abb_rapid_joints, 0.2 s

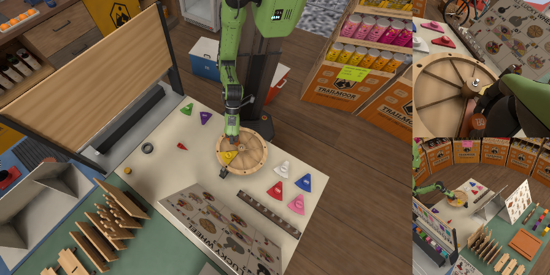R joints -4 5 119 -79 10, 451 -182 59, 0 3 -100, 99 -14 0, 23, tips 15 26 125, 24 64 125, 7 65 125, -10 43 56. Torso joints 806. Base. Camera 860 -266 849, -46 -5 -89, 1 100 -6
MoveAbsJ [-3.9,4.6,119.2,-78.7,10.3], vmax, fine, tool0;
g_MoveTo 23.3;
Set_thumb [15.4,25.9,124.6];
Set_index [24.4,63.5,125.3];
Set_middle [6.6,64.8,125.4];
Set_ring [-9.8,43.0,55.9];
Set_torso [806.3];
Set_base [0.0,0.0,0.0];

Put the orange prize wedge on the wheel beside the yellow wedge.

MoveAbsJ [-2.1,6.1,117.6,-79.2,10.4], vmax, fine, tool0;
g_MoveTo 24.5;
Set_thumb [15.3,25.1,124.7];
Set_index [24.4,64.5,125.4];
Set_middle [6.6,65.7,125.4];
Set_ring [-9.8,43.1,56.0];
